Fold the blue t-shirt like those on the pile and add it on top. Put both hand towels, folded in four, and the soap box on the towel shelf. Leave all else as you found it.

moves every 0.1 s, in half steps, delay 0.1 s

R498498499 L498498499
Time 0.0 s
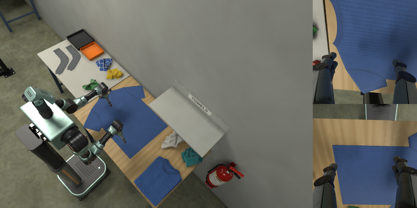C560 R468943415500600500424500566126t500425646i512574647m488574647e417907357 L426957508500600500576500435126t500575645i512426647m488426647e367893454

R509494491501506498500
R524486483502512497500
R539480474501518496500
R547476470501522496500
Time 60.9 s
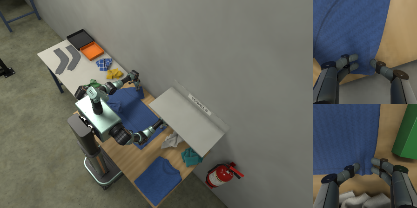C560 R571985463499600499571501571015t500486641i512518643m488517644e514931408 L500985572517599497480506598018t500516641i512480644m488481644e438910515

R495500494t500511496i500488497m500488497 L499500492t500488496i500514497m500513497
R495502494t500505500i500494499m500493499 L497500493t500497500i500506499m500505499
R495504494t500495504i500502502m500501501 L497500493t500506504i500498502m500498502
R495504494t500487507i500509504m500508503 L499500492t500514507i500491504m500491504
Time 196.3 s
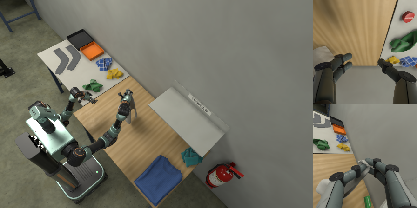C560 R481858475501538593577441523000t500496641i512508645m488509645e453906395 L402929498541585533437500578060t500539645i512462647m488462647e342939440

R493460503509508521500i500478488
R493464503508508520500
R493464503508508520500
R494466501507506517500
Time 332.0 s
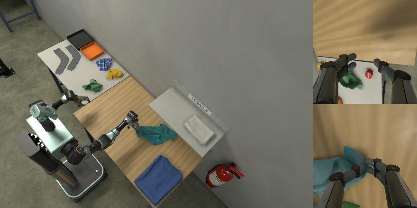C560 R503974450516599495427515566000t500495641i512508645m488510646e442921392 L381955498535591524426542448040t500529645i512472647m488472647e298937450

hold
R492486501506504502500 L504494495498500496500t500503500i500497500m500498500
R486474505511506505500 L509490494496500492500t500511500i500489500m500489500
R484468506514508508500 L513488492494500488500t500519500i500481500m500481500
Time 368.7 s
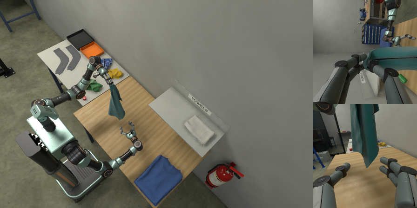C560 R479943440446518583584501554069t500457646i512543647m488543647e449934341 L451844479560524424485597518000t500508646i512497647m488499647e378888485

hold
hold
hold
R497498500i500499500m500499500
R494498505502494501500t500509500i500491500m500491500
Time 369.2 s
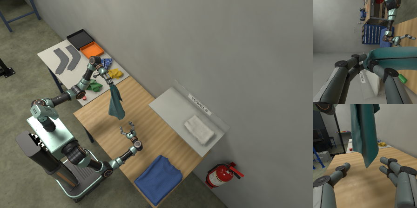C560 R479943440446518583584501554069t500457646i512543647m488543647e449934341 L451844479560524424485597518000t500508646i512497647m488499647e378888485

R491498513503488502500t500512500i500488500m500488500
R489498519503486502500t500512500i500488500m500488500
R486498519502484501500t500512500i500488500m500488500
R485496521503480502500t500505499i500496499m500497499
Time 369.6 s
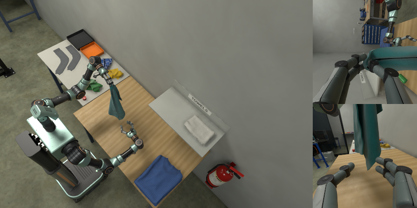C560 R478943443440515578579501561046t500468646i512532647m488532647e450933347 L451844479560524424485597518000t500508646i512497647m488499647e378888485

R484496523503478502500t500516495i500488497m500488497
R483498527503476502500t500502500i500498500m500498500
R482498529503476502500t500513496i500489498m500490498
R480496528505474504500t500497502i500500501m500500501
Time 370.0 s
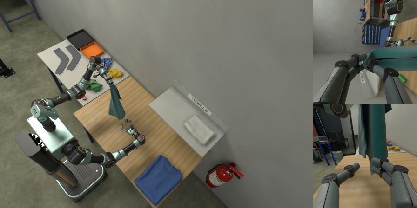C560 R474943448427512568568501573028t500478644i512523646m488523646e452930359 L451844479560524424485597518000t500508646i512497647m488499647e378888485

R481498526503476502500t500507498i500494498m500494499
R484498523503480502500t500494502i500503501m500502501
R485496521503482502500m500502501
R487496518502484501500t500494502
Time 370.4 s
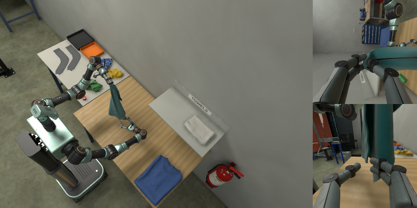C560 R471943453417508555555500583023t500480644i512520646m488520646e456924372 L451844479560524424485597518000t500508646i512497647m488499647e378888485

R487496515502486501500
hold
hold
hold
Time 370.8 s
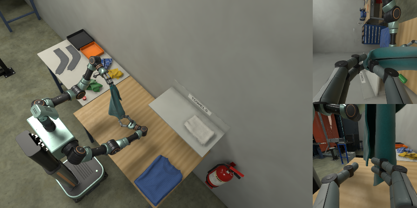C560 R469943456413506548548499588029t500476645i512523646m488522646e459917380 L451844479560524424485597518000t500508646i512497647m488499647e378888485

hold
hold
hold
hold
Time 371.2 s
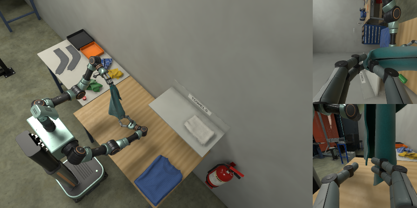C560 R469943456413507548549499587029t500476645i512523646m488522646e459917380 L451844479560524424485597518000t500508646i512497647m488499647e378888485

hold
L497498498501500498500
hold
hold
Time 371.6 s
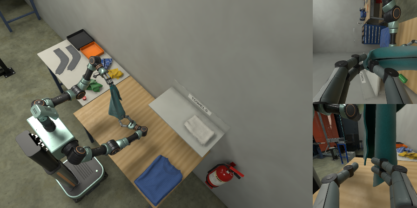C560 R469943456413507549549499587029t500476645i512523646m488522646e459917380 L451844479560524424486597519000t500508646i512497647m488499647e378889485

hold
hold
hold
hold
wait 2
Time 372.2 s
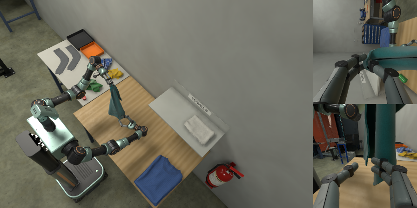C560 R469943456413507549549500587029t500476645i512523646m488522646e459917380 L451844479560524424486597519000t500508646i512497647m488499647e378889485

hold
hold
R490496503
R485494507
R480494510
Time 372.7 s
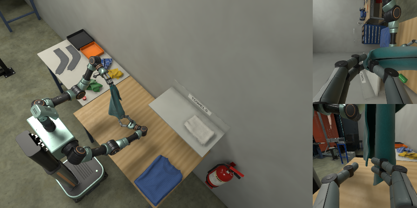C560 R468943457413507549549500587029t500476645i512523646m488522646e458917380 L451844479560524424486597519000t500508646i512497647m488499647e378889485

R477494511498498499500
R475496511
R473496513
R472498512
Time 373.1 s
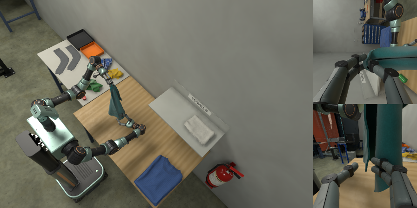C560 R464942459412507548548500588029t500476645i512523646m488522646e456919381 L451844479560524424486597519000t500508646i512497647m488499647e378889485

R470496511
R470496508
R474496506
R476498505
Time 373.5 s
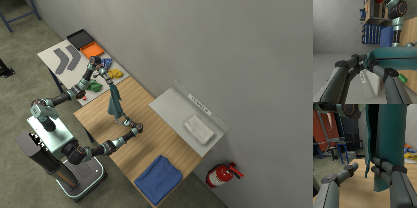C560 R458942462412508548548500588029t500476645i512523646m488522646e450924381 L451844479560524424486597519000t500508646i512497647m488499647e378889485

R480498503
R487498501
hold
hold
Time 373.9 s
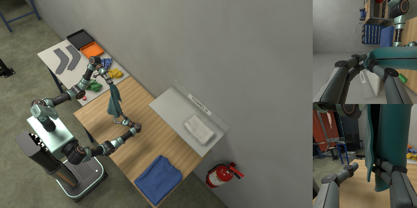C560 R455942462412508548548500588029t500476645i512523646m488522646e449925380 L451844479560524424486597519000t500508646i512497647m488499647e378889485

hold
hold
hold
hold
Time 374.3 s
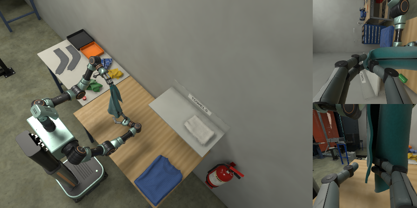C560 R455942462412507548548500588029t500476645i512523646m488522646e449925380 L451844479560524424486597519000t500508646i512497647m488499647e378889485

hold
hold
R499498502t500504500i500496500m500497500
R500498503t500507498i500495499m500496499
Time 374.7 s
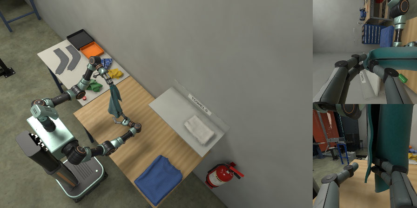C560 R455942462412507548548500588029t500476645i512523646m488522646e449925380 L451844479560524424486597519000t500508646i512497647m488499647e378889485

R502496504t500503500i500498500m500497500
R502498504t500504500i500496500m500496500
R499498502t500503501
Ri500496500m500496500
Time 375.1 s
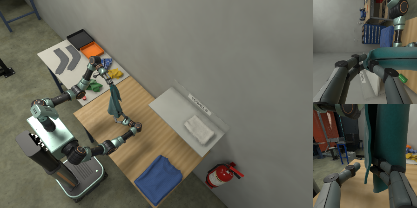C560 R456942464412507548548500588018t500482645i512518646m488518646e450923382 L451844479560524424486597519000t500508646i512497647m488499647e378889485

Rt500509497i500494498m500494498
Rt500503500i500498500m500498500
Rt500504501i500497501m500497501
Ri500498501m500498501
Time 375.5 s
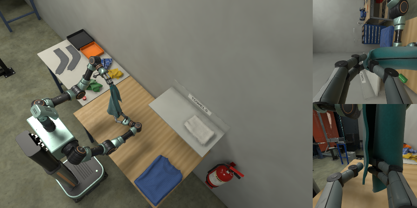C560 R456942464412507548548500588010t500487645i512514646m488514646e449924382 L451844479560524424486597519000t500508646i512497647m488499647e378889485

Rt500504501i500496501m500496501
Rt500505500i500495500m500495500
Rt500506500i500495500m500495500
Rt500506500i500494500m500494500
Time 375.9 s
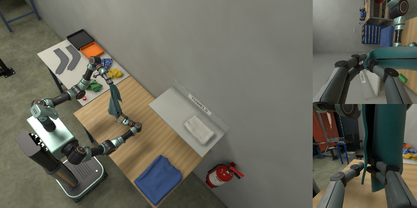C560 R456942464412507548548500588001t500492646i512510647m488510647e449924382 L451844479560524424486597519000t500508646i512497647m488499647e378889485

Rt500506500i500494500m500495500
Rt500506499i500493499m500494499
Rt500503499i500492499m500492499
Rt500503498i500496498
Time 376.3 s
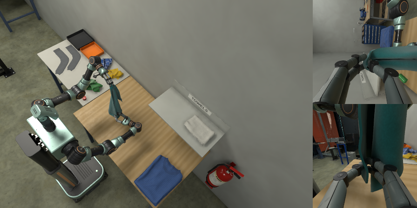C560 R456942464412507548548500588000t500493648i512508649m488508648e449924382 L451844479560524424486597519000t500508646i512497647m488499647e378889485

Rt500519490i500486493m500486493
Rt500532481i500477487m500478487
Rt500539473i500471482m500472482
Rt500537474i500471483
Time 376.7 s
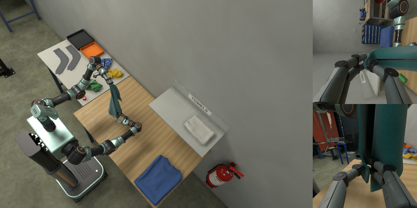C560 R456942464412507548548500588000t500495647i512506647m488506648e449924382 L451844479560524424486597519000t500508646i512497647m488499647e378889485

hold
hold
hold
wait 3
R503494492498504496500 L490500503499496502500
